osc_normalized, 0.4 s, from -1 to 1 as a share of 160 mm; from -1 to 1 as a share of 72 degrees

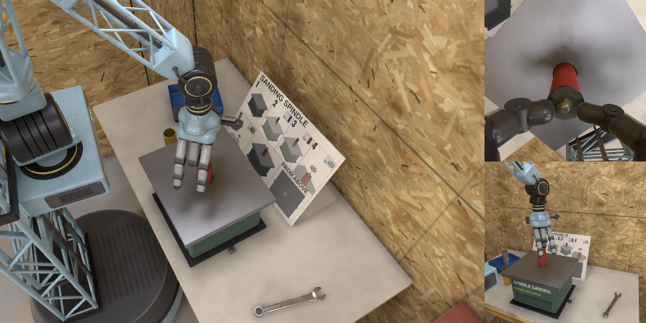R 429 -138 319, -1 0 -100, -59 -81 0, 22, tips 0 -23 157, 30 111 167, 0 22 160, -30 110 168. Camera 265 -768 1183, 23 53 -81, 93 -37 2

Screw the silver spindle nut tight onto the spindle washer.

[0.011, 0.001, 0.000, 0.003, -0.005, 0.527, 0.71, 0.000, 0.000, 0.000, 0.000, 0.038, -0.035, 0.000, -0.008, 0.000, 0.000, 0.044, -0.040]
